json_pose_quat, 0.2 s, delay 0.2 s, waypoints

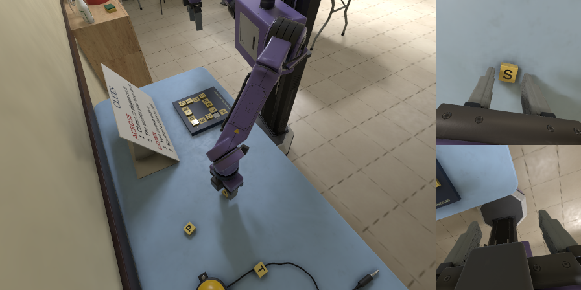R 338 -119 247, 0 0 -100, 0 -100 0, 94. L 473 604 35, -1 0 -100, -35 94 0, 43. Base. Camera 568 882 673, -16 -58 -80, -94 34 -5
{"right": {"position": [0.338, -0.119, 0.247], "rotation": [0.000, -1.000, -0.001, 0.000], "gripper": 0.094}, "left": {"position": [0.473, 0.604, 0.035], "rotation": [0.003, 0.177, -0.984, 0.001], "gripper": 0.043}, "base": [0.000, 0.000, 0.000]}

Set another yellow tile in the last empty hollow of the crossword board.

{"left": {"position": [0.471, 0.603, 0.022], "rotation": [0.005, 0.174, -0.985, 0.001]}, "base": [0.000, 0.000, 0.001]}
